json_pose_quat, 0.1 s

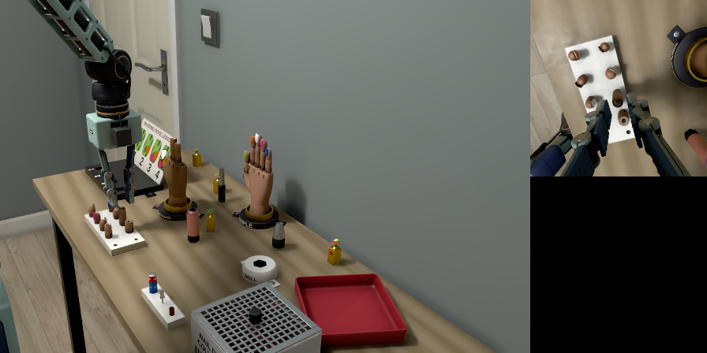R 382 382 89, 1 0 -100, 100 2 1, 23. Base. Camera 65 -604 575, 53 75 -40, 82 -57 3
{"arm": {"position": [0.382, 0.382, 0.089], "rotation": [0.003, 0.701, 0.713, 0.001], "gripper": 0.023}, "base": [0.000, 0.000, 0.000]}

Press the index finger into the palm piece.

{"arm": {"rotation": [0.002, 0.701, 0.713, 0.001]}}
